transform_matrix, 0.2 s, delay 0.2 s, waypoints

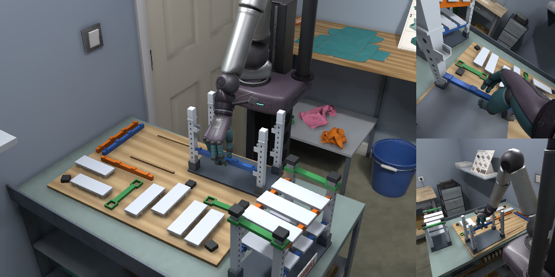R 467 141 109, -6 19 -98, 100 4 -5, 23, tips 15 28 125, 24 66 125, 6 66 125, -10 41 59, -21 40 53. Base. Camera 1461 785 969, -68 -49 -55, -57 82 -2
matrix: -0.029 0.998 -0.057 0.467 0.980 0.039 0.193 0.141 0.195 -0.050 -0.979 0.109; gripper: 0.023; thumb: 0.015 0.028 0.125; index: 0.024 0.066 0.125; middle: 0.006 0.066 0.125; ring: -0.010 0.041 0.059; little: -0.021 0.040 0.053
base: 0.000 0.000 0.000

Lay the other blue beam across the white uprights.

matrix: -0.033 0.997 -0.063 0.467 0.980 0.045 0.195 0.141 0.197 -0.055 -0.979 0.110; gripper: 0.024; thumb: 0.015 0.027 0.125; index: 0.024 0.067 0.125; ring: -0.010 0.041 0.063; little: -0.020 0.038 0.056
base: 0.000 0.001 0.000
